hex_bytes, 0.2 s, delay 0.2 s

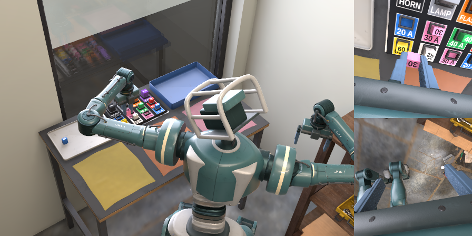R 606 1340 1222, 0 100 0, 95 0 -31, 110. L -187 1397 1463, 0 100 0, 81 0 59, 22. Base. Camera 1493, 2 70 71, 100 -3 0

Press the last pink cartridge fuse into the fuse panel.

8008008008008008000008019CC814800800800FFF800800800
